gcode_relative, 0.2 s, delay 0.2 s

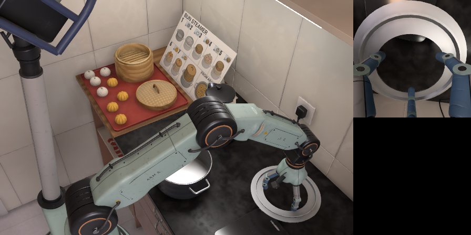R 586 -121 100, 0 -1 -100, 34 94 -1, 117, tips 0 -71 147, 57 31 147, -57 31 148. Base. Camera -101 -553 1159, 37 61 -70, 86 -52 0

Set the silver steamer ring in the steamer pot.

G91 G1 X-37.5 Y27.0 Z7.9 A-0.3 B0.0 C4.4 S142.1
